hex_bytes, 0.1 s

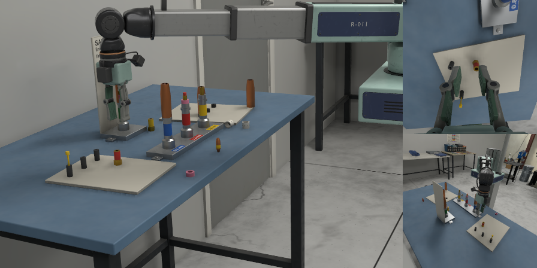R -228 421 1572, 1 100 0, 84 0 -54, 30. Camera 1388, -1 29 96, 100 5 0

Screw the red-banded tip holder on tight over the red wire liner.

7CE81387D7FE8157A5B10
